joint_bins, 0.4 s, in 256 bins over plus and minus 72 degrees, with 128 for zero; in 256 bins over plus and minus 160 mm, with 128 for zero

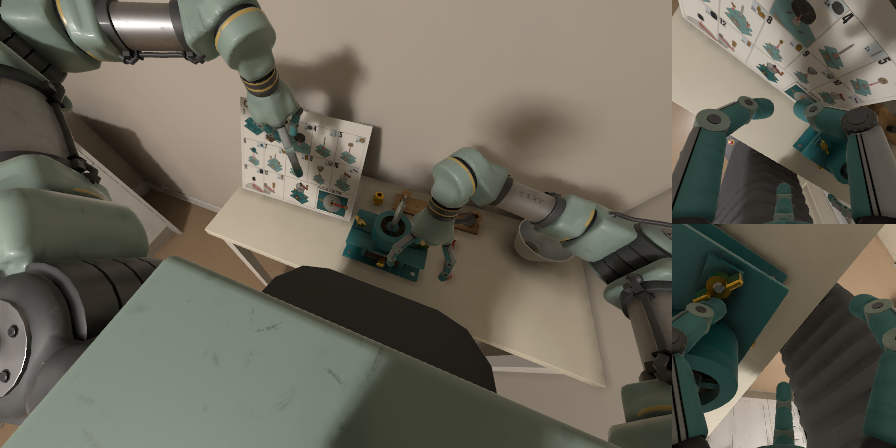R joints 71 25 -83 109 -132 120 39, 374 -77 121, -26 -2 -96, -96 -7 26, 120, tips 0 -64 148, 61 35 147, -61 35 147. L joints 117 60 -109 123 -124 97 13, 470 305 300, 32 6 -95, 90 -34 28, 78, tips 0 19 146, 17 -10 147, -90 -52 134. Torso joints 480. Base. Camera 89 28 641, 49 20 -85, 37 -93 0

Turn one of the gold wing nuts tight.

128 137 128 134 129 127 126 226 128 124 128 128 128 128 128 128 128 128 128 128 128 128 128 128 141 128 128 128 128 128 128 128 128 128 128 128 128 128
